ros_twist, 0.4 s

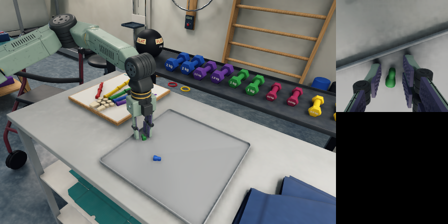R 561 -427 24, 0 0 -100, 95 -32 0, 30. Base. Camera 126 -839 511, 68 48 -55, 60 -80 5

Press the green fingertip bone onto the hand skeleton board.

twist: {linear: {x: 0.000, y: 0.000, z: -0.001}, angular: {x: 0.01, y: 0.00, z: 0.00}}
gripper: {position: 0.000}
cmd_vel: {linear: {x: 0.000, y: 0.000}, angular: {z: 0.000}}
